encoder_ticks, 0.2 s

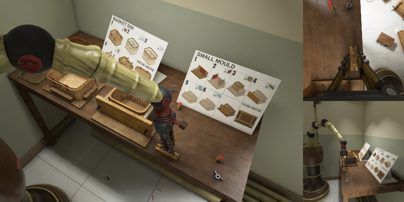R joints 11 50 24 57 -19 38 -120, 803 -202 58, 16 -24 -96, -83 -55 0, 22. Torso joints 288. Base. Camera 474 -556 869, 34 57 -75, 89 -45 6
2170,2617,2319,2701,1830,2485,681,22,288,0,0,2048

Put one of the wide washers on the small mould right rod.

2175,2645,2318,2683,1827,2471,675,22,288,0,0,2048
